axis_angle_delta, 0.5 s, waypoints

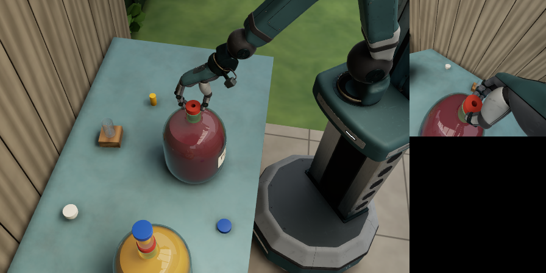R 500 -173 291, 15 16 -98, 76 -65 1, 35, tips 16 21 124, 24 71 125, 6 70 125. Base. Camera 822 515 1202, -27 -51 -81, -89 46 0

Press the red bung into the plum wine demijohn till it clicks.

position: 0.0 0.0 -1.3; rotation: 0.41 -0.19 0.89 0.5; gripper: 1.8; thumb: 0.6 5.2 -2.7; index: -0.3 -2.7 -0.9; middle: -0.1 -2.5 -1.2
base: 0.0 0.0 0.1
